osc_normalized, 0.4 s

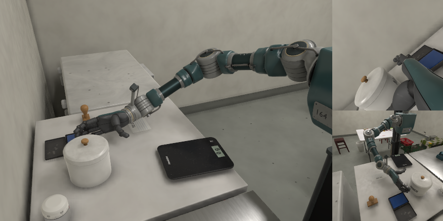R 664 -338 87, 46 88 -13, 89 -46 1, 96, tips 15 -37 107, 21 130 107, 4 130 108, -13 131 104, -31 124 85. Camera 722 382 581, -32 -80 -50, -93 37 0

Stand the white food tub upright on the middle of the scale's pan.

[0.122, 0.138, -0.067, -0.012, 0.008, -0.001, -1.00, -0.001, 0.030, 0.028, 0.000, -0.046, 0.035, 0.000, -0.040, 0.034, 0.000, -0.039, 0.033, 0.014, -0.034, 0.043]
